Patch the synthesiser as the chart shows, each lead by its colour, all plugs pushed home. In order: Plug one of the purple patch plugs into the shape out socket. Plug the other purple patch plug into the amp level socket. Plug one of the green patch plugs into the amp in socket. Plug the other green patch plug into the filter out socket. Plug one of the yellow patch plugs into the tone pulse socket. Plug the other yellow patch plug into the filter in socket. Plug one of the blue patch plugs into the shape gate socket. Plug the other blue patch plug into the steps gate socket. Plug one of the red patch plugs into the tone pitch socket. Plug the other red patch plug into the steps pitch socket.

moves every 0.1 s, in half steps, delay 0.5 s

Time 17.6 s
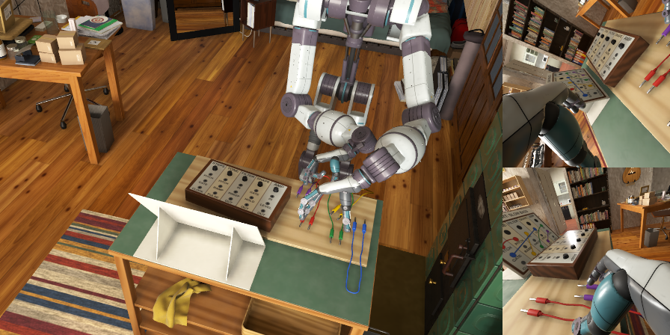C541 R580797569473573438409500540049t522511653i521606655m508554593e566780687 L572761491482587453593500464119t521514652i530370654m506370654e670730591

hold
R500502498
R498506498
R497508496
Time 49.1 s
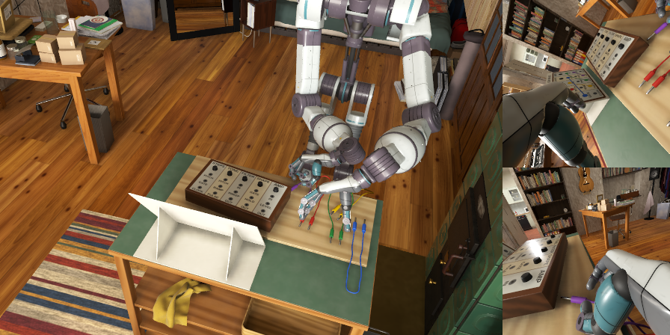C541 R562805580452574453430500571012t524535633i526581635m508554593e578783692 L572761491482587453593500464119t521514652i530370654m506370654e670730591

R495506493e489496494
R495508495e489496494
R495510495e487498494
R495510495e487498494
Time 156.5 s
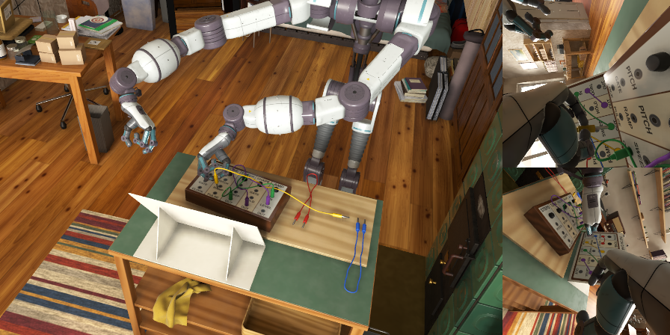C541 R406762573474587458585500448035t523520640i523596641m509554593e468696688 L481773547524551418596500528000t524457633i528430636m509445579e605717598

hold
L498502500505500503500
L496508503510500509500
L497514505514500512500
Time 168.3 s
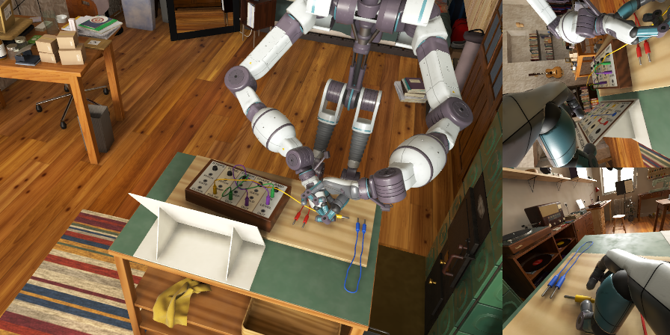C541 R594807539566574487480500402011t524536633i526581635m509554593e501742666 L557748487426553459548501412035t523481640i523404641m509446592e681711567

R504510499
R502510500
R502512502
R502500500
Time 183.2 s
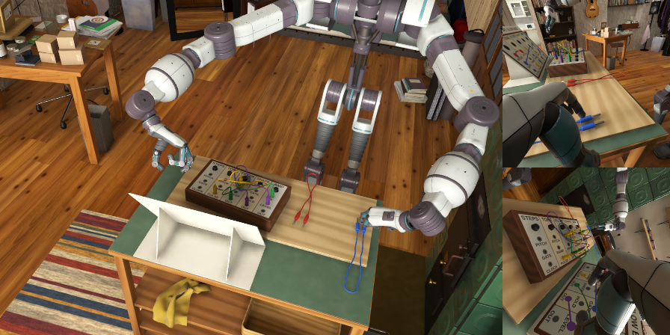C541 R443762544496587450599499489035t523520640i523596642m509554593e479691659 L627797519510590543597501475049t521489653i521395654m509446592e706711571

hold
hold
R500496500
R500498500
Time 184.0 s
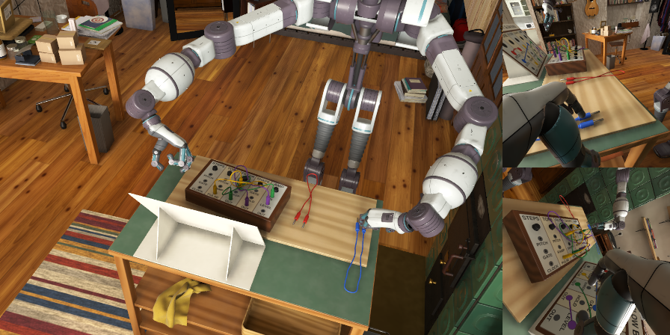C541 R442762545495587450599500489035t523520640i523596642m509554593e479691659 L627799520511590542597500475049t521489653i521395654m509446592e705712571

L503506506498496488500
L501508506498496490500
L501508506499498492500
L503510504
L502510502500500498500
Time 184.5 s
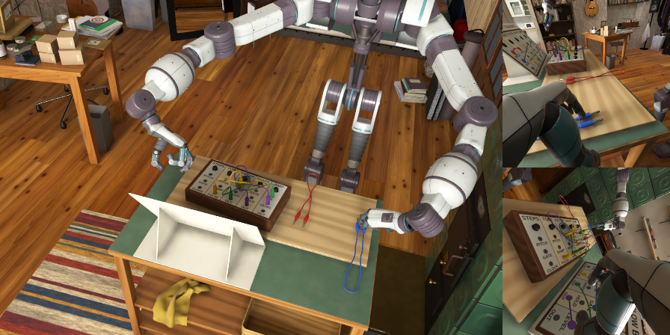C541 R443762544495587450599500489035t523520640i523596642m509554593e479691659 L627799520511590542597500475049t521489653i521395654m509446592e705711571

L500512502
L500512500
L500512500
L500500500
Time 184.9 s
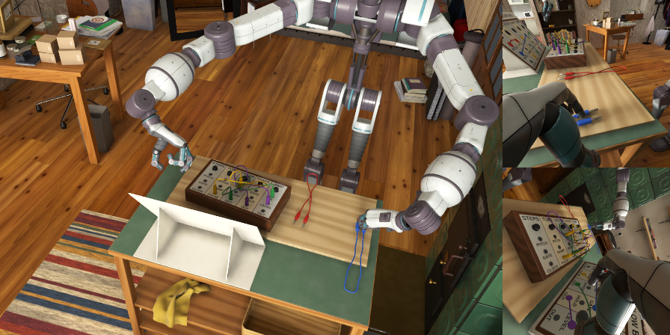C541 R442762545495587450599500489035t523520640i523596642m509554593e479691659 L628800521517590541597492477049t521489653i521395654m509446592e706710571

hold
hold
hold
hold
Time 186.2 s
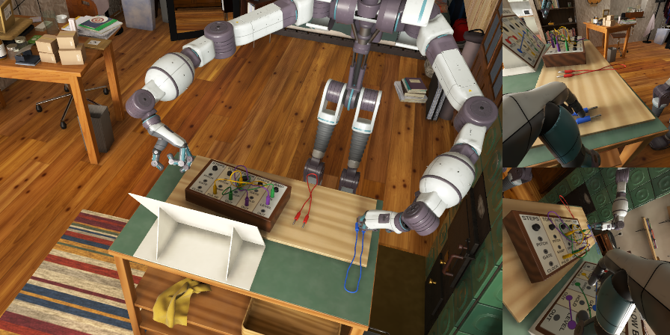C541 R442762545495587450599500489035t523520640i523596642m509554593e479691659 L628802522517589541597492477049t521489653i521394655m509446592e706711571

L473500507
L484500503
hold
L500500500
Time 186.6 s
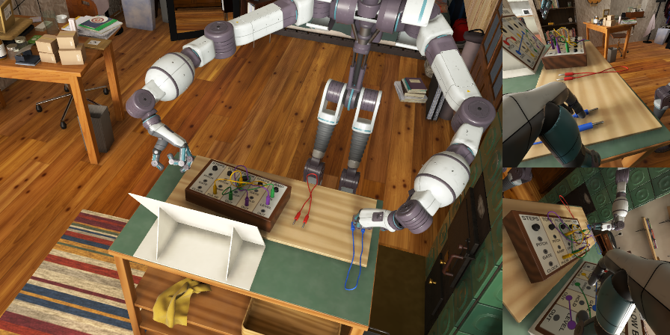C541 R443761544495587450599500489035t523520640i523596642m509554593e479691659 L622802523518589541597491477048t521490653i521396655m509446592e703712571

hold
hold
R500500500
Lt500499499i500503497
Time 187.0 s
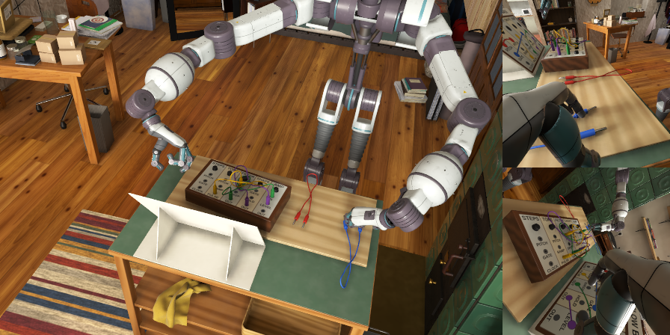C541 R442761544495587450599500489035t523520640i523596642m509554593e479691659 L616802524518589541597491477049t521490653i521395654m509446592e700713570

L502496498t501495494i501507491
L501492496500500502500t502490486i502509486
L501492492501500504500t503489482i503508485
L502498489501500504500t502492486i502508490
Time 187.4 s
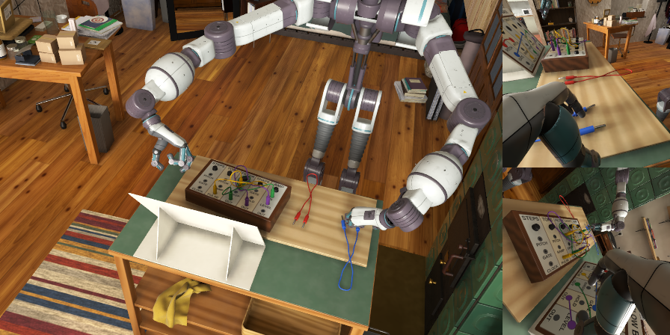C541 R443761544495587450599500489035t523520640i523596642m509554593e479691659 L616801524518589541597491477049t521490653i521395654m509446592e700713570

L504502487501500504500t501493493i502509495
L502504486501498504500t499492498i501510499e487498496
L500504488t500491500i501505500
L502504488500500502500i501504500
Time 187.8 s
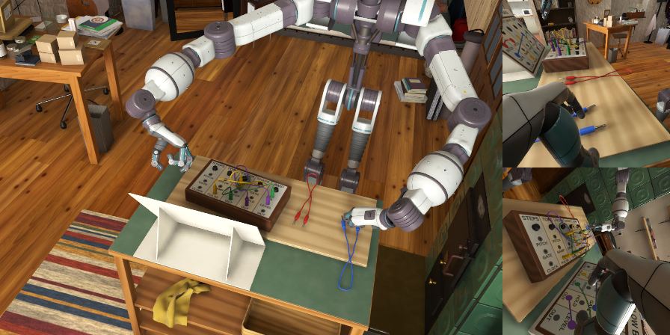C541 R442761544495587450599500489035t523520640i523596642m509554593e479691659 L616801524517590541597492477038t522483647i523403645m509446592e700713570

L502508489501500504500t500499500i500502500
L502508489501500504500t500500499
L504506487501500504500t500499500
L502506489501500504500t500500499i500502500
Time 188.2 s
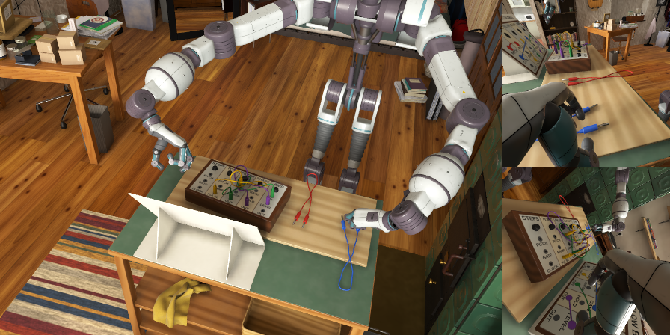C541 R442761544495587450599500489035t523520640i523596642m509554593e479691659 L617801521514590542597495478022t524472633i525415635m509446592e698713570

L501506494t500496499i501506498m500500498
Lt500500501i500501500m500500501
Lt500499501i500498501
hold
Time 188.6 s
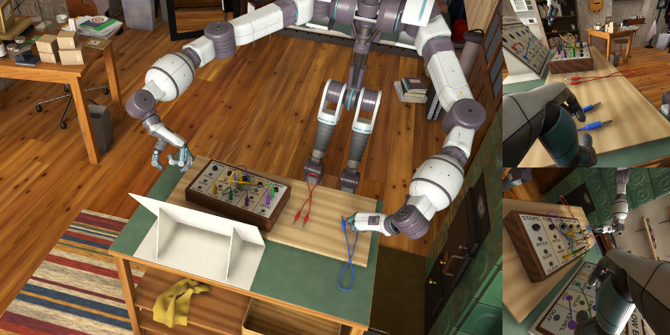C541 R442762545495587450599500489035t523520640i523596642m509554593e480691659 L617802519512590542598498478015t524467633i526418635m509446592e695714570

L502498502t500501500i500497500
L508486511t500505500i499495500
L515472518500502502500t500509502i499492500
L518474521t500511501i498490500
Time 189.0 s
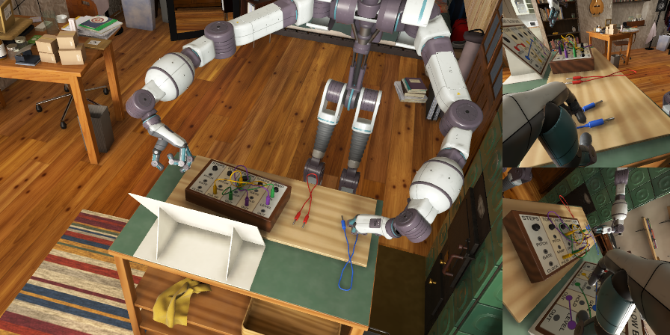C541 R443761544495587450599500489035t523520640i523596642m509554593e480691659 L617803517510590543598500478010t524465633i526422634m509446592e693715570

L515484520t497511506i498489506
L510496512t496510511i497490511
L503498504t497510515i497490516
Lt500508513i499495512
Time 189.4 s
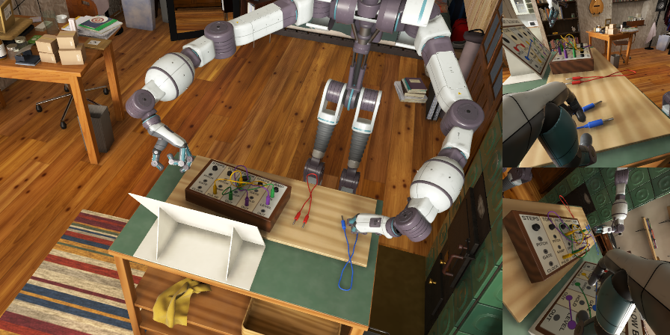C541 R442762544495587450599500489035t523520640i523596642m509554593e480691659 L618802518510590543598499478015t524466633i526417635m509446593e696714570

Lt502505507
Li500498502
hold
Lt500501500
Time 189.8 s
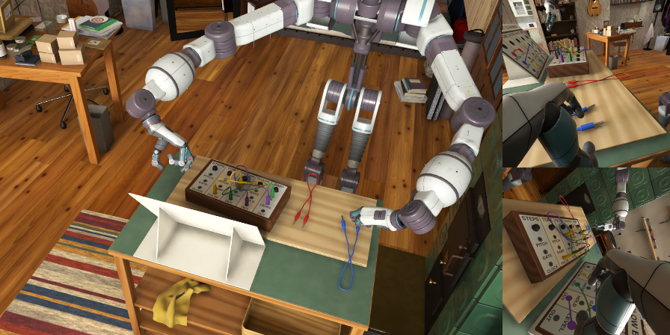C541 R443761545495587450599500489035t523520640i523596642m509554593e480691659 L621798522510590542597500477035t522480640i523403642m509446593e704713571

L493502497t499498497i500504494
L482502491t500493489i501508488
L471506487t502489482i503509484
L467516485500498500500t502492484i503508487
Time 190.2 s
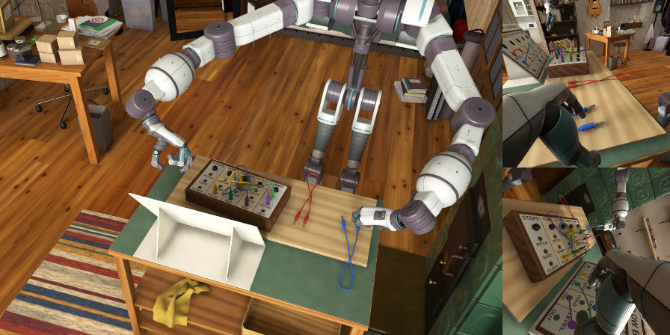C541 R442762544495587450599500489035t523520640i523596642m509554593e480691659 L621798522510590543597500477047t522488653i522397654m509446593e704713571

L474522488t501493491i502509493
L482520491t500492497i501510498
L491512493t500491499i501506499
L498506498t500492500i501505500
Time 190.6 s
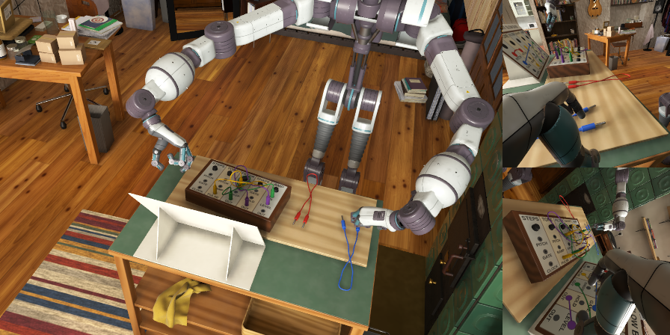C541 R443761545495587450599500489035t523520640i523596642m509554593e480691659 L619798521510590543597500477041t522485649i522401648m509446593e702713571

Lt500495500i500503500
Lt500500499
Lt500500499i500501500
Lt500503500i500501500
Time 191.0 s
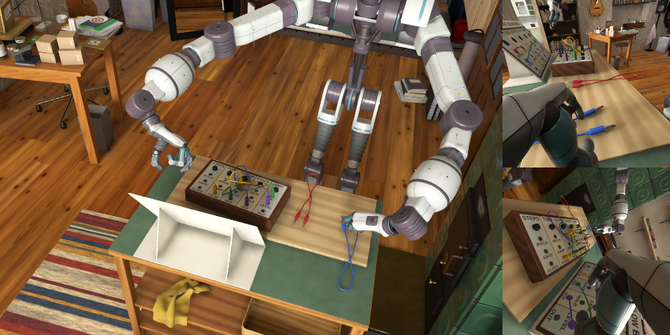C541 R442762544495587450599500489035t523520640i523596642m509554593e479691659 L614802519509590543598501478024t524473634i525413636m509446593e693715570

L505494503t501503503i500499502
L511484506t500509512i498491511e528484497
L522476510t500517518i496481517
L529476515500500498500t501519515i497483514
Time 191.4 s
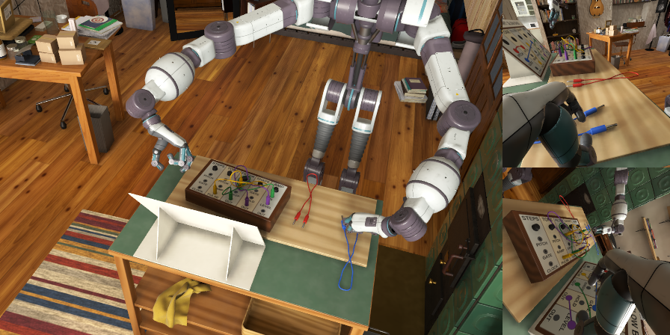C541 R443761544495587450599500489035t523520640i523596642m509554593e480691659 L613802518509590543598501478013t524466634i526418635m509446593e692716570

L531484515t499511507
L522496510500502500500t498504502i499494502
L513504506t498501501
Lt500502501
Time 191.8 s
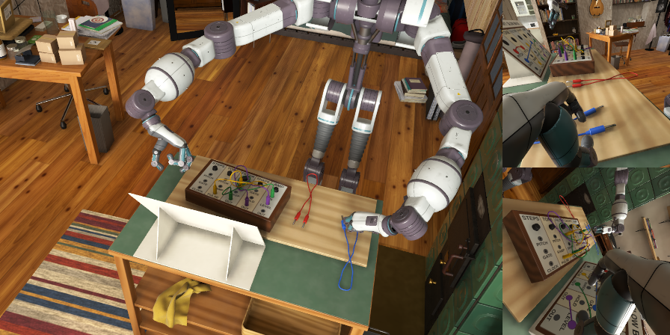C541 R442762544495587450599500489035t523520640i523596642m509554593e479691659 L614801519509590543598500478020t524471638i525415640m509446593e695715570

Lt499502500
hold
hold
L500502502500500498500
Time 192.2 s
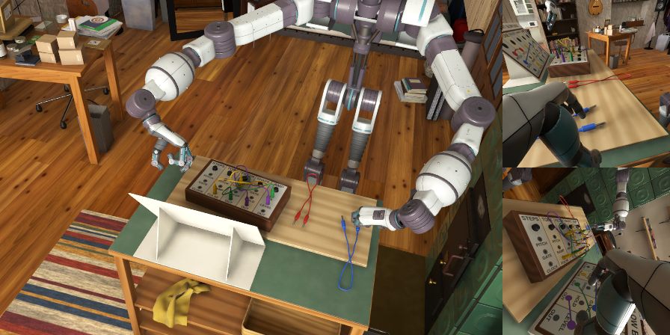C541 R443761545495587450599500489035t523520640i523596642m509554593e479691659 L620798522510590542597499477046t523488653i522397654m509446593e704712571

L499504504499498492500
L499508504498498488500
L499508506498498490500
L501510506499500494500
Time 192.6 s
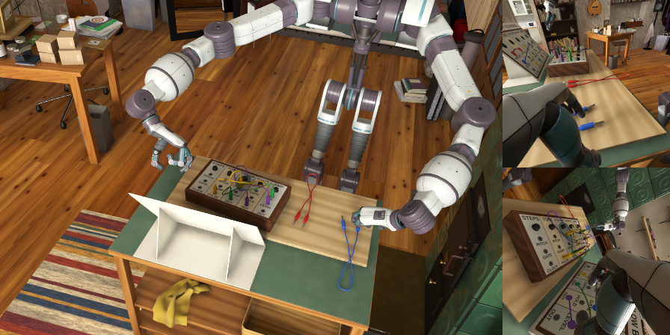C541 R442761544495587450599500489035t523520640i523596642m509554593e479691659 L621798522510590542597499477049t522490653i521395654m509446593e704712571

L503510504
L500510502500500498500
L500512500
L500510500
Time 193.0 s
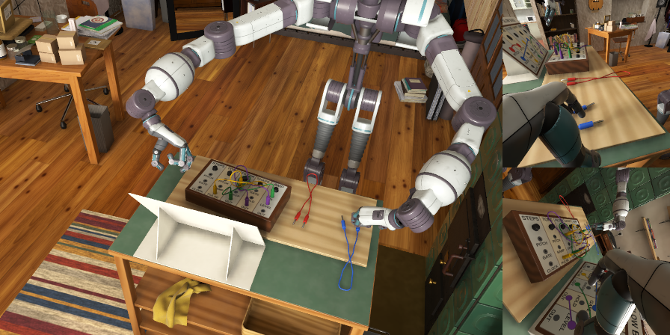C541 R443761544495587450599500489035t523520640i523596642m509554593e479691659 L621799522514590542597495478049t522490653i521395654m509446593e704711570

L500510500
L498510500
L500510500
L502508500
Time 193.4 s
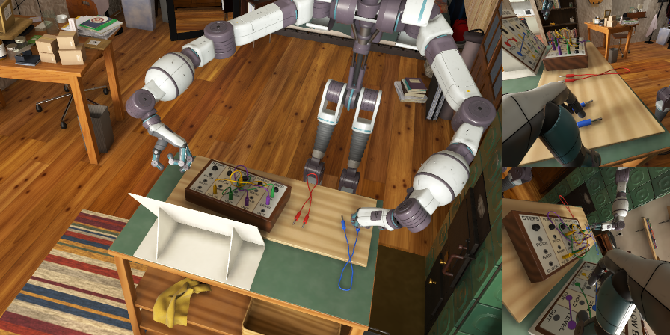C541 R443761544495587450599500489035t523520640i523596642m509554593e479691659 L621801523517590541597491478049t522490653i521395654m509446593e704712571

L506504499
L500500500500500500500
L498502500
hold
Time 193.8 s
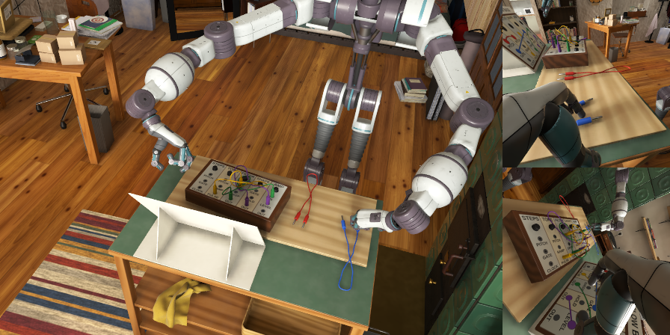C541 R442761544495587450599500489035t523520640i523596642m509554593e479691659 L621803523517589541597491478049t522490653i521395654m509446593e702713571

hold
hold
hold
L510502498
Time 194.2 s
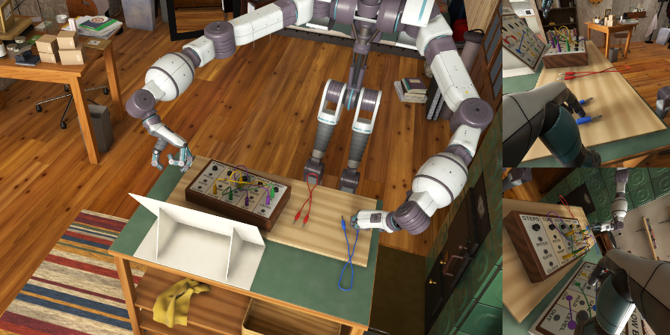C541 R443762545495587450599500489035t523520640i523596642m509554593e479691659 L621804523517590541597492478050t522490653i521394654m509446593e703714571

L520502497
L524502496
L522502496i501503500
L514502498
hold
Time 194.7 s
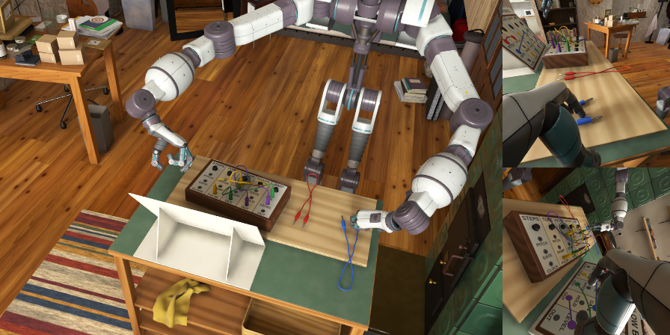C541 R442761545495587450599500489035t523520640i523596642m509554593e479691659 L621804523517590541597492478049t522490653i521395654m509446593e702714571

L500502500500500498500i500502501
hold
L500500500t500498499i499504497
L500498498500500500500t500495494i500507491
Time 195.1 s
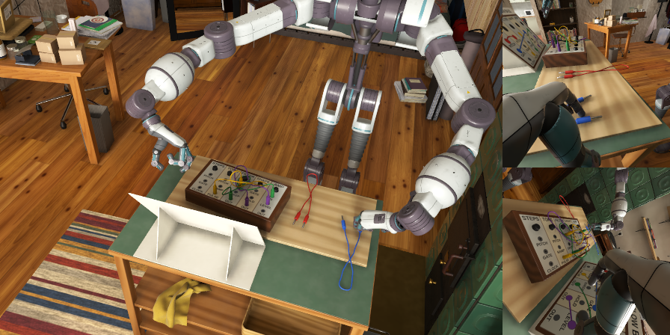C541 R442761545495587450599500489035t523520640i523596642m509554593e479691659 L625804523516590541597492478050t522490653i521393654m509446593e705714571

L497492496500500502500t502491487i502508486
L493488493t503489482i503508484
L491492493500500502500t502492486i502508489
L489496494501500504500t500492493i501509495
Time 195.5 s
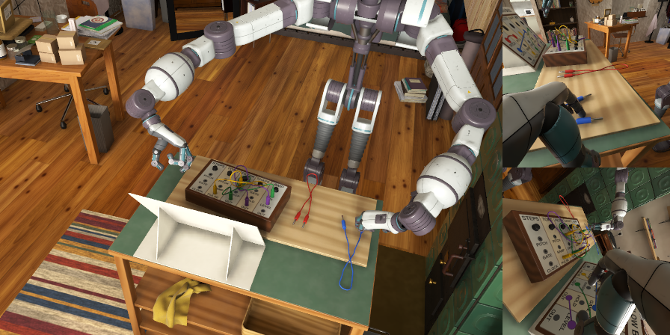C541 R442761545495587450599500489035t523520640i523596642m509554593e479691659 L625803522517590541597492478049t522490653i522395655m509446593e705713572

L488498492t499492498i501510499
L488498492500500502500t500491500i501505500
L490500491500500502500i500504500
L490502491500500502500t500499500i500502500
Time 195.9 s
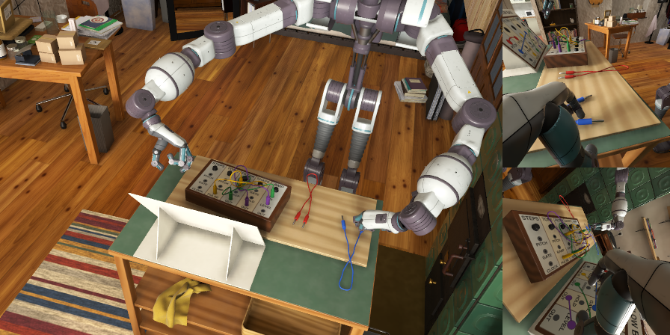C541 R443761544495587450599500489035t523520640i523596642m509554593e479691659 L625802522516590541597493478033t524479640i524406640m509446593e705713571

L488502492500500502500t500500499
L490502491501500504500t500499500
L491502493t500500499i500502499m500500499
R500500500 L491504493501500504500t501496498i501506498m500500497
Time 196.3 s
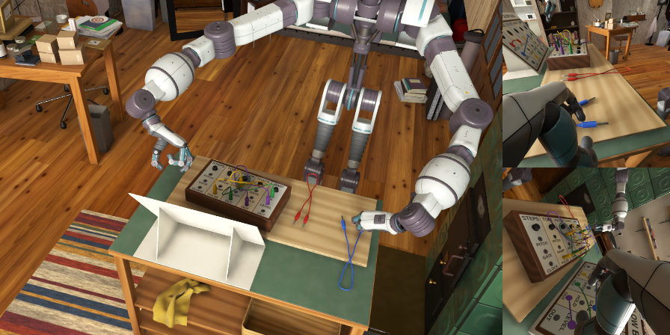C541 R442761544495587450599500489035t523520640i523596642m509554593e479691659 L622802520514590542597495478017t524469633i526417635m509446593e702714571

L489504494t501500500i500500501m500499500
L495504495500500502500t500497500i500502500m500500499
Lt500500501i500497501m500500502
L500500500i500498500
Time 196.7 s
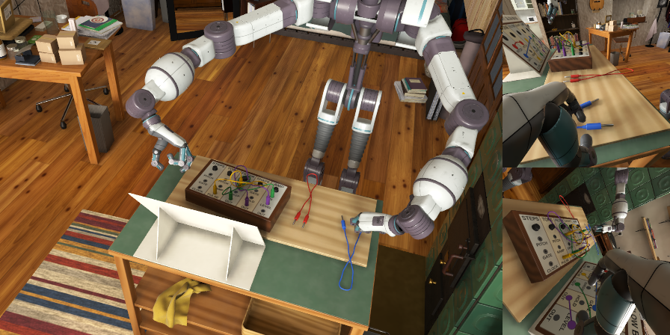C541 R442761544495587450599500489035t523520640i523596642m509554593e479691659 L620802518512590542598497478014t524466633i526419635m509446593e698715571

hold
hold
L499502504500504500500
L497504509500508500500
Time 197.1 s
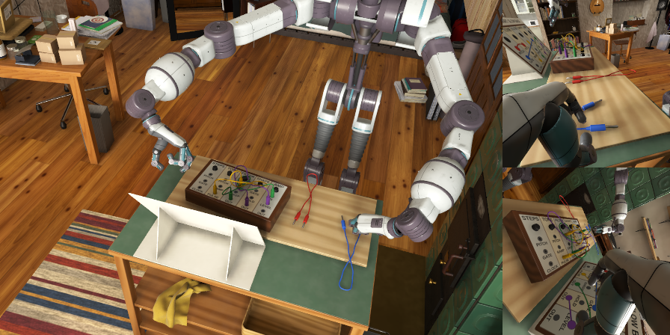C541 R442761544495587450599500489035t523520640i523596642m509554593e479691659 L618802517510590543598499478011t525465633i526421635m509446592e695716570

L498506511500510500500
L498506511500510500500
L498506511500510500500
L498506511500512500500
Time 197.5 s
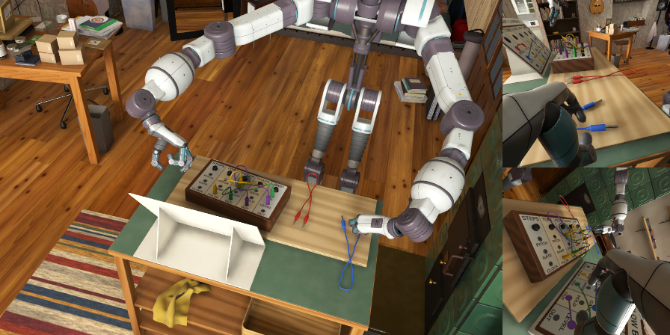C541 R443761544495587450599500489035t523520640i523596642m509554593e479691659 L618802517510590543598499478012t524464633i526419635m509446593e695716570

L500506510500512500500e485496496
L498504511500510500500
L497504509500510500500
L498508511500510500500
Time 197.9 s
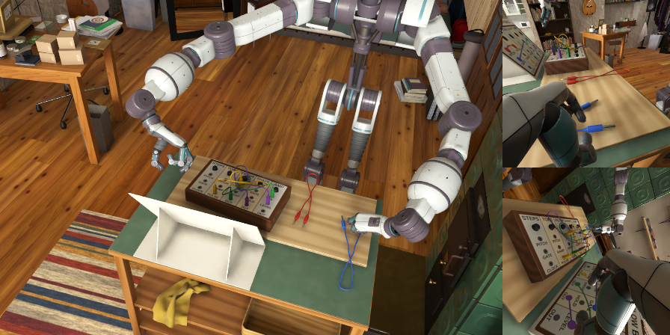C541 R442761544495587450599500489035t523520640i523596642m509554593e479691659 L618804519513590542596499471012t524464633i526419635m509446593e693716570

L500508510
L501508508500504500500
L503508506
L501510506
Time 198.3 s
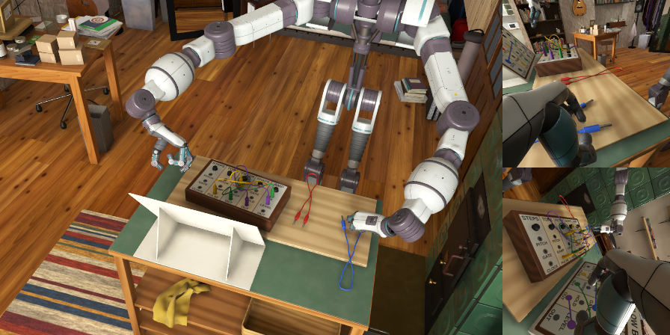C541 R442761544495587450599500489035t523520640i523596642m509554593e479691659 L618805521516590540593500464012t524464633i526419635m509446593e691716570

L501510504
L501512504
L500512502
L500512500
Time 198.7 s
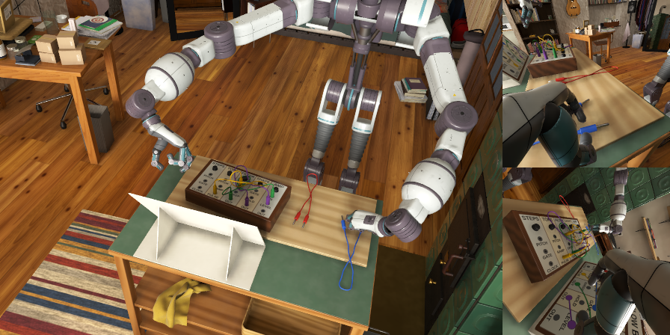C541 R442761544495587450599500489035t523520640i523596642m509554593e479691659 L618806523518590540591500459012t524464633i526419635m509446593e690717570

L500508500
L500500500
hold
Lt499501501
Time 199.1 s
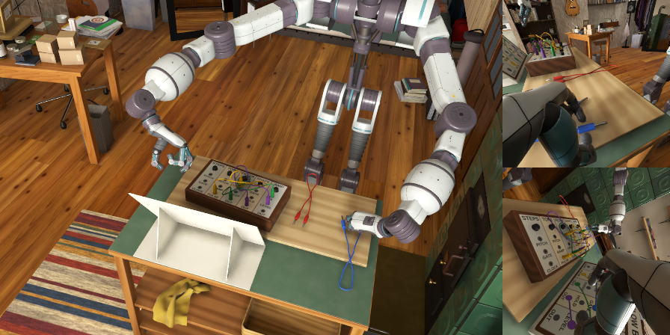C541 R442761544495587450599500489035t523520640i523596642m509554593e479691659 L618809524518590540591500459012t524464633i526419635m509446593e690718571

hold
hold
hold
hold
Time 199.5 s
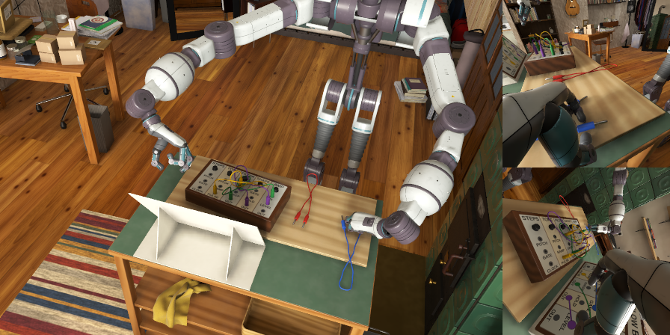C541 R442761545495587450599500489035t523520640i523596642m509554593e479691659 L618810524518590540591500459012t525464633i526419635m509446593e689719571

Lt499497500i500503500
Lt499495500i500505500
hold
Lt500497500i501505500
Li501505500
Lt500498500i501505500
Lt500497500i500505500
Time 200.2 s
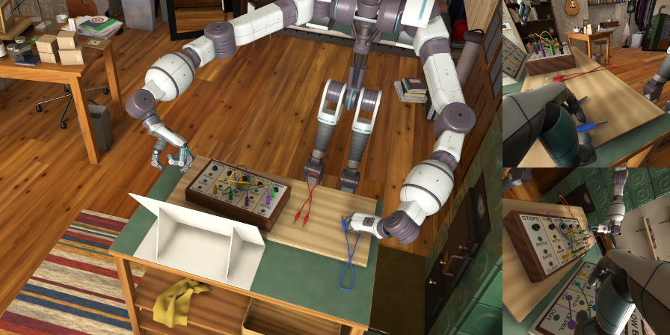C541 R442761545495587450599500489035t523520640i523596642m509554593e479691659 L618810524518590540591500459010t524463633i526421635m509446593e689719571

Lt500496500i499500500
Lt500500499i500500499
Lt500498498i501503498m500500498
Lt500496497i501506497m500501496
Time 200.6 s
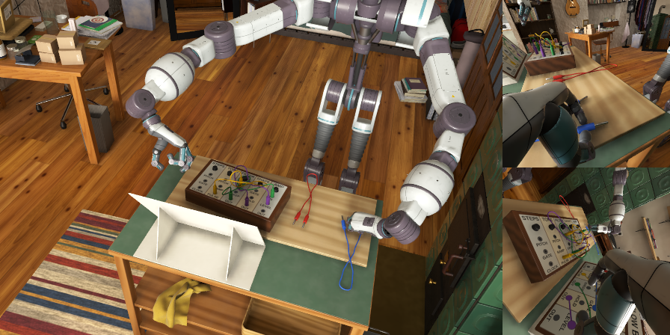C541 R443761545495587450599500489035t523520640i523596642m509554593e479691659 L618810524518590540591500459003t524460633i527427635m509446593e689719571

Lt500494498i501507498
Li501505498m500500496
Lt501497499i501503499m500500496
Lt500498499i500502499m500500496
